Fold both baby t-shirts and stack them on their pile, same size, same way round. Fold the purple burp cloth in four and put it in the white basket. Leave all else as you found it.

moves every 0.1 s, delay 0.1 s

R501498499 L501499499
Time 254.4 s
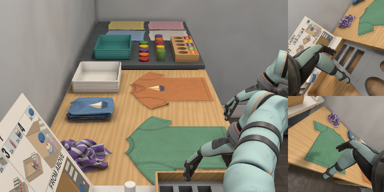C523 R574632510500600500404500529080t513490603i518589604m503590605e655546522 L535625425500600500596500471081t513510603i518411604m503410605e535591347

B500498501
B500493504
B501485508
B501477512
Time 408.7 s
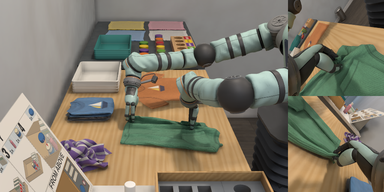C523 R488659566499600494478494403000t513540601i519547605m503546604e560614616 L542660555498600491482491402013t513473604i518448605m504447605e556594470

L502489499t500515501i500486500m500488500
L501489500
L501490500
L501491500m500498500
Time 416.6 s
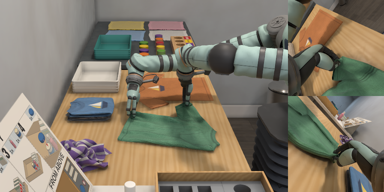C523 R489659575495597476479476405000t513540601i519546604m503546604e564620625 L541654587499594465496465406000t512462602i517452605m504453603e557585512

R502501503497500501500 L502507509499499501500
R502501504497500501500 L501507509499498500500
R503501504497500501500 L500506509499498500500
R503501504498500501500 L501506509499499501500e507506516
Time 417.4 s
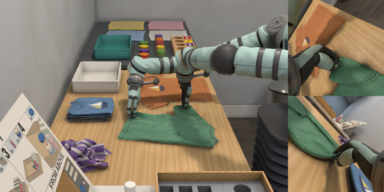C523 R489661578493595469480469407000t513540601i519545604m503546604e566622626 L541659593499593463499463407000t512462602i517452605m504453603e561589522

R501498499
hold
hold
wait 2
R498497501 L501498498
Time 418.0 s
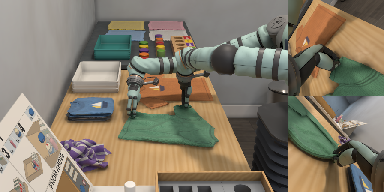C523 R489661578493595469480469407000t512540601i519545604m503546604e566622626 L541659593499593463499463407000t512462602i517452605m504453603e561589522

R495496502t505524486i497481490
R497496501t503516492i498487494m501494497
R500496500t501501500i498497499m501499500
Rt500484503i498509501m501509501
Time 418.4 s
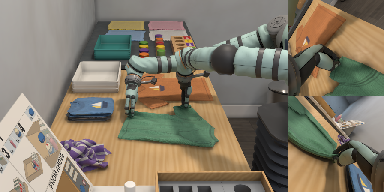C523 R487660578493595469480469407000t513540601i521545604m503547604e564620624 L541659593499593463499463407000t512462602i517452605m504453603e561588521

R502497500t500488503i497505501m500503501
R502496500t501482502i498509500m500508500
R502494500t500486501i499511500m500510500
R502490501t500488500i500511500m500511500
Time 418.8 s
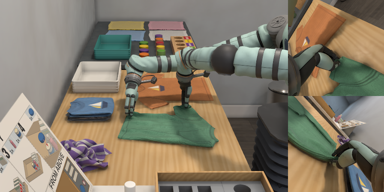C523 R487659579493595469480469407016t513525604i517554605m503554605e564620624 L541659593499593463499463407000t512462602i517452605m504453603e561588521

R503486502501500500500t500505500i501496500m500496500
R503485497505500499500t501513498i500492499m500494499
R503487491509501498500t500504500i500498500m500499500
R503489488511501498500t500503500i500498500m500498500
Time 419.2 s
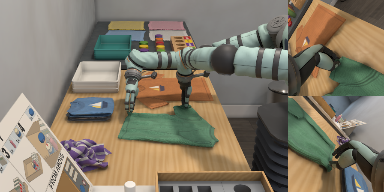C523 R487655579494596474479474406015t513527604i518554605m503555605e564618626 L541659593499593463499463407000t512462602i517452605m504453603e561588521

R503489487511500498500t500505499i500495499m500497500
R503489488511500498500t502520493i499485495m500492497
R503489489511500498500t500500501i500498500m500497500
R503492493t500504499i500497500m500498500
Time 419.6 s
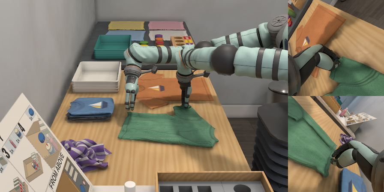C523 R488651574498600491478491403000t514536601i517546603m503551604e561614624 L541659593499593463499463407000t512462602i517452605m504453603e561588521

R503496497502500499500t499491503i501505502m500501502
Rm500501501
hold
hold
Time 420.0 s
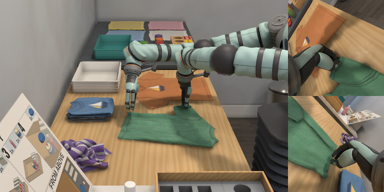C523 R488650573499600495478495403009t513529604i518550605m503551605e560611622 L541659593499593463499463407000t512462602i517452605m504453603e561588522

hold
R502498498
hold
hold
hold
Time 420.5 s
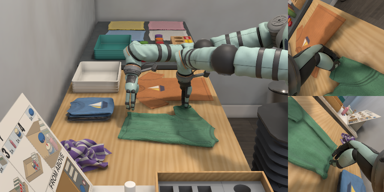C523 R489650573499600495478495403011t513528604i518551605m503552605e560611622 L541659593499593463499463407000t512462602i517452605m504453603e561588521

R502501503500499500500t500494500i500506500m500506500
R502504508t500492500i500507500m500507500
R502505511500499500500
R502505511
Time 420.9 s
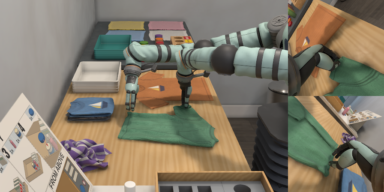C523 R489652575499600495479494402022t513522604i518556605m503557605e561612623 L541659593499593463499463407000t512462602i517452605m504453603e561588522

R502505511500499500500t500499500
R503505510
R503505510501499500500
R502505510501498501500
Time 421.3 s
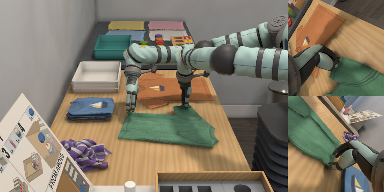C523 R489655580499600494480494402025t513520604i518558605m503559605e562613624 L541659593499593463499463407000t512462602i517452605m504453603e561588521

R502506506
R502508501500500500500
R501509499
R501508499
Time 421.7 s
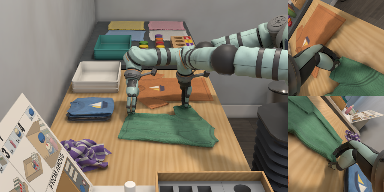C523 R489659583499600495482495402025t513520604i518558605m503559605e562614625 L541659593499593463499463407000t512462602i517452605m504453603e561588521

R502506499
R503504499
R502503499
R502503499
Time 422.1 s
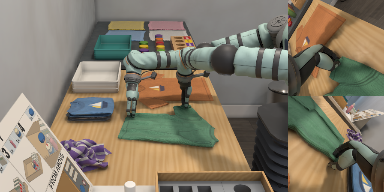C523 R489662583499600495482495402025t513520604i518558605m503559605e562616623 L541659593499593463499463407000t512462602i517452605m503453603e561588521

R502501499
hold
hold
R502499498t500502500m500499500
R502499497t501510498i500495499m500497499
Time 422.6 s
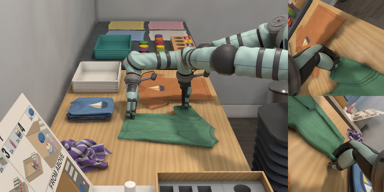C523 R489663583499600495482495402025t512520604i518558605m503558605e562616623 L541659593499593463499463407000t512462602i517452605m504453603e561588522

R501499497t502521494i499488497m500493498
R501499497t502523492i499486496m500492497
R502498497t503525489i499484494m501490497
R502497497t503520490i500485494m501491497
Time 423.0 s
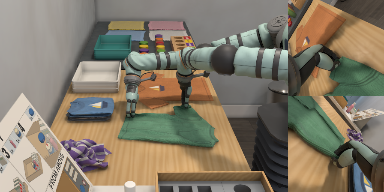C523 R489663582499600495482495402001t514537600i517549603m503551603e562616622 L541659593499593463499463407000t512462602i517452605m504453603e561588521

Rt503520489m500493498
R502498498t502521489i499483493m500493498
R502498497t503521488i496483493m500492498
R501497497t504521488m500491497
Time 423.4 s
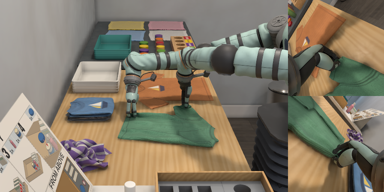C523 R489663581499600495482495402000t513540600i523545603m503548603e562616622 L541659593499593463499463407000t512462602i517452605m504453603e561588521

R501497497m500490496
R502498497t504522488i495485493m501490496
Rt505522487
Rt505523487i496483492m501489496
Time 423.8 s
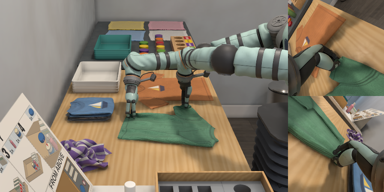C523 R488663580499600495482495402000t511540601i519545604m503547604e561615621 L541659593499593463499463407000t512462602i517452605m504453603e561588521

R502498499t506523486i499481490
hold
Rt507524485i499480489m502488494
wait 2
R502496499501501500500 L501491494503501500500
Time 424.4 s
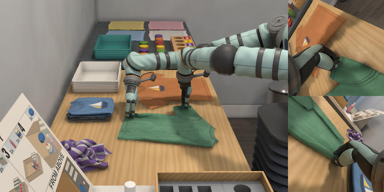C523 R488663580499600495482495402000t510540601i517545604m502547605e561615621 L541659593499593463499463407000t512462602i517452605m504453603e561588522

R502495498503501500500 L500483489506502500500
R502494497504501499500 L499481486507503499500
R502494497503501499500 L499482485506504499500
R502494497503501501500 L499484485506503500500
